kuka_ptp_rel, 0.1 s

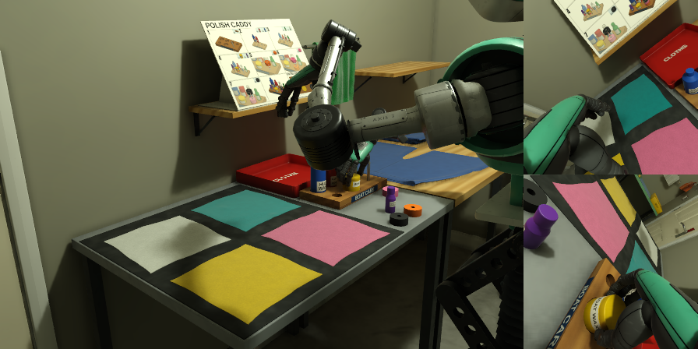R joints 55 43 -55 65 99 -63 -89, 577 -236 862, 26 0 -97, 2 100 1, 49, tips 15 13 125, 21 77 125, 4 78 125, -13 71 122, -28 72 109. L joints 73 30 -50 107 44 -103 53, 522 85 1136, 0 0 -100, -100 0 0, 96, tips 15 12 123, 21 -106 124, 4 -106 125, -13 -107 122, -28 -104 102. Torso joints 311. Base. Camera -217 1057 1365, 65 -70 -30, -74 -67 -3

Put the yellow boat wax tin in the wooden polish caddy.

R: PTP_REL {A1 -0.09, A2 -0.10, A3 0.02, A4 -0.21, A5 0.01, A6 0.06, A7 -0.20}
R: GRIP(34.1)
